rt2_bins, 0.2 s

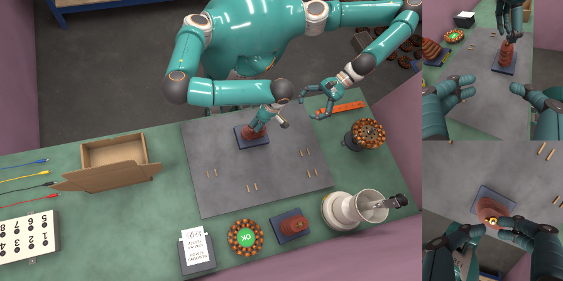R 414 -63 161, 0 -1 -100, 51 -86 1, 17, tips 0 -19 129, 12 15 131, -12 15 131. L 404 110 190, 27 -71 -65, -96 -26 -10, 53, tips 0 36 134, 12 -35 135, -12 -35 135. Base. Camera 742 -404 1062, -31 15 -94, 23 97 8

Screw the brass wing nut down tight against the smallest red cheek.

0 128 128 125 128 129 184 228 128 130 128 128 128 128 128 128 128 128 128 128 128 128 128 146 128 128 128 128 128 128 128 128 128 128 128 128
